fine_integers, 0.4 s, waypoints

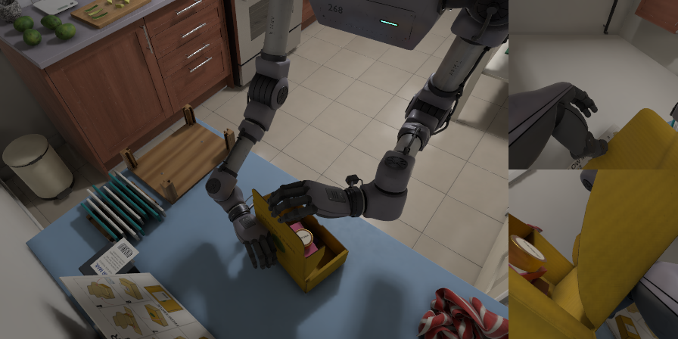R 467 7 73, 37 62 -69, 18 68 71, 13, tips 15 33 125, 22 60 125, 5 60 126, -12 61 121, -31 62 110. L 445 35 325, 61 -60 -52, -30 44 -85, 51, tips 15 -14 124, 23 -80 125, 5 -80 125, -14 -80 122, -35 -80 109. Base. Camera 781 255 963, -48 -41 -78, -59 80 -6
46739,706,7336,4538,26193,10600,1257,1459,3282,12454,2164,6047,12531,500,6030,12561,-1204,6120,12137,-3122,6214,10967,44487,3475,32544,-8200,22792,-12275,5135,1490,-1354,12437,2349,-8005,12539,500,-7973,12544,-1372,-7985,12175,-3495,-7987,10939,0,0,0

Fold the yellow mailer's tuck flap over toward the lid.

46527,737,7134,4539,26186,10592,1316,1464,3269,12457,2184,6065,12544,500,6091,12489,-1217,6188,12223,-3135,6250,10969,44395,3373,31646,-8196,22790,-12276,4613,1488,-1751,12437,2349,-7705,12539,500,-7573,12544,-1372,-7585,12175,-3395,-7687,10939,5,-1,-1
